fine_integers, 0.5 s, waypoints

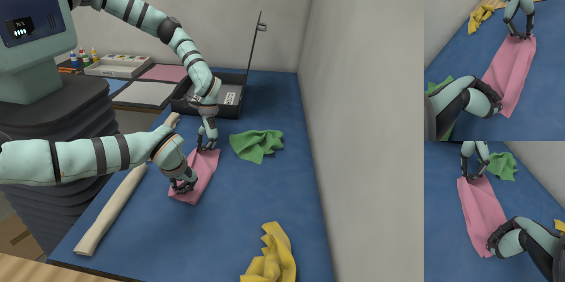R 446 -89 26, -45 0 -89, 77 50 -39, 0, tips 13 37 102, 17 48 104, 3 46 104. L 454 113 25, -46 0 -89, -77 51 39, 0, tips 13 -35 103, 18 -47 105, 3 -45 104. Base. Camera 662 -528 527, -21 79 -58, 97 25 0
44645,-8880,2553,-13565,-23496,3222,0,1345,3670,10235,1725,4774,10391,303,4581,10392,45399,11327,2510,13493,-23544,-3279,0,1282,-3541,10263,1757,-4655,10482,322,-4509,10352,0,0,0

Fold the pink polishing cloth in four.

44228,-9106,2659,-13565,-23498,3224,0,1343,3165,10337,1744,4873,10431,304,4974,10489,44957,11488,2597,13491,-23549,-3280,792,1285,-2734,10466,1761,-5057,10574,322,-5119,10552,-6,-1,0
